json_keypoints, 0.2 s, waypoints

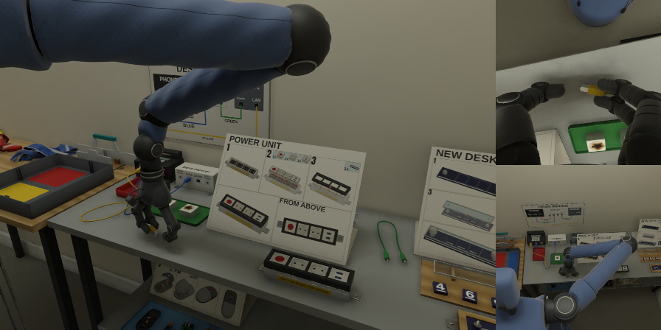R 473 -270 28, 0 0 -100, 27 96 0, 48, tips 0 -33 158, 15 38 159, -15 37 160. Base. Camera -196 -862 593, 84 39 -38, 42 -91 0
{"arm": {"points": [472.9, -269.9, 147.9, 464.1, -302.9, 28.0, 482.2, -237.6, 27.8], "thumb": [0.0, -32.8, 158.5], "index": [15.2, 37.8, 159.2], "middle": [-15.2, 37.1, 159.5]}, "base": [0.0, 0.0, 0.000]}

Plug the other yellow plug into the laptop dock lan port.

{"arm": {"points": [468.7, -267.7, 158.7, 460.1, -299.0, 38.8, 477.1, -237.4, 38.5], "thumb": [0.0, -33.4, 159.0], "index": [15.2, 33.8, 160.2], "middle": [-15.2, 33.7, 160.4]}, "base": [-0.1, 0.0, 0.000]}
